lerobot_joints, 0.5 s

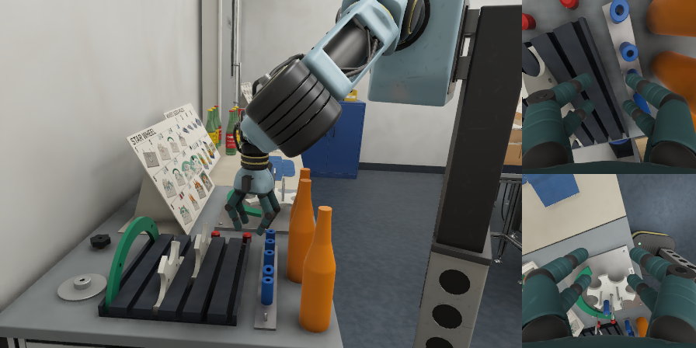R joints 88 63 -103 102 -95 78 32, 462 -307 212, -2 -3 -100, -99 -14 3, 46, tips 18 -31 131, 19 31 131, -19 31 130, -19 -31 130. L joints 9 62 -48 126 45 -80 62, 303 235 86, 0 -1 -100, -99 -13 0, 36, tips 19 26 131, 19 -26 131, -19 -26 131, -19 26 131. Torso joints 856. Base. Camera -78 879 426, 47 -83 -29, -86 -50 4
{"right_j1.pos": 88.3, "right_j2.pos": 62.6, "right_j3.pos": -103.1, "right_j4.pos": 101.9, "right_j5.pos": -94.6, "right_j6.pos": 77.9, "right_j7.pos": 32.1, "right_grip.pos": 41, "right_thumb_x.pos": 18.3, "right_thumb_y.pos": -31.1, "right_thumb_z.pos": 130.9, "right_index_x.pos": 18.6, "right_index_y.pos": 31.1, "right_index_z.pos": 130.6, "right_middle_x.pos": -18.6, "right_middle_y.pos": 31.1, "right_middle_z.pos": 130.4, "right_ring_x.pos": -18.6, "right_ring_y.pos": -31.0, "right_ring_z.pos": 130.5, "left_j1.pos": 8.7, "left_j2.pos": 61.6, "left_j3.pos": -48.0, "left_j4.pos": 126.1, "left_j5.pos": 44.7, "left_j6.pos": -80.1, "left_j7.pos": 61.9, "left_grip.pos": 32, "left_thumb_x.pos": 19.0, "left_thumb_y.pos": 26.1, "left_thumb_z.pos": 131.1, "left_index_x.pos": 18.6, "left_index_y.pos": -26.0, "left_index_z.pos": 130.7, "left_middle_x.pos": -18.6, "left_middle_y.pos": -25.9, "left_middle_z.pos": 130.9, "left_ring_x.pos": -18.6, "left_ring_y.pos": 25.9, "left_ring_z.pos": 131.2, "t1.pos": 856.1, "forward.pos": 0.0, "left.pos": 0.0, "turn_left.pos": 0.0}

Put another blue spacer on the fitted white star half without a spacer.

{"right_j1.pos": 88.2, "right_j2.pos": 62.5, "right_j3.pos": -103.1, "right_j4.pos": 101.8, "right_j5.pos": -94.7, "right_j6.pos": 77.9, "right_j7.pos": 32.1, "right_grip.pos": 42, "right_thumb_x.pos": 18.4, "right_thumb_y.pos": -30.9, "right_thumb_z.pos": 130.5, "right_index_x.pos": 18.6, "right_index_y.pos": 31.1, "right_index_z.pos": 130.7, "right_middle_x.pos": -18.6, "right_middle_y.pos": 30.9, "right_middle_z.pos": 130.4, "right_ring_x.pos": -18.6, "right_ring_y.pos": -31.4, "right_ring_z.pos": 130.5, "left_j1.pos": -7.2, "left_j2.pos": 89.7, "left_j3.pos": -50.0, "left_j4.pos": 129.7, "left_j5.pos": 45.1, "left_j6.pos": -49.9, "left_j7.pos": 55.9, "left_grip.pos": 32, "left_thumb_x.pos": 19.0, "left_thumb_y.pos": 26.1, "left_thumb_z.pos": 131.0, "left_index_x.pos": 18.6, "left_index_y.pos": -26.1, "left_index_z.pos": 130.6, "left_middle_x.pos": -18.6, "left_middle_y.pos": -26.5, "left_middle_z.pos": 130.7, "left_ring_x.pos": -18.6, "left_ring_y.pos": 26.0, "left_ring_z.pos": 131.2, "t1.pos": 856.1, "forward.pos": 0.0, "left.pos": 0.0, "turn_left.pos": 0.0}
